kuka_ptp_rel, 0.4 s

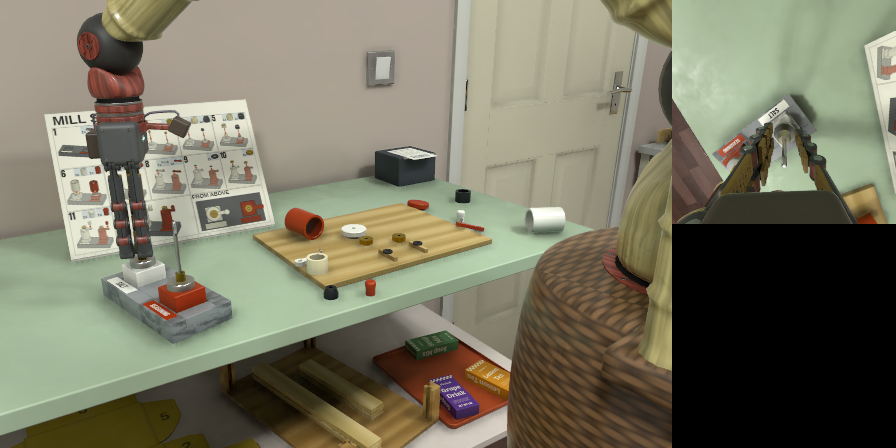R joints -32 40 21 64 0 54 -31, 644 391 955, -1 0 -100, 89 -45 -1, 34. Torso joints 267. Camera -176 615 1253, 77 -55 -33, -59 -81 -2

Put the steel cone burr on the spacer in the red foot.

PTP_REL {A1 0.20, A2 -2.24, A3 -0.27, A4 1.23, A5 -0.01, A6 1.33, A7 2.32}
GRIP(39.4)
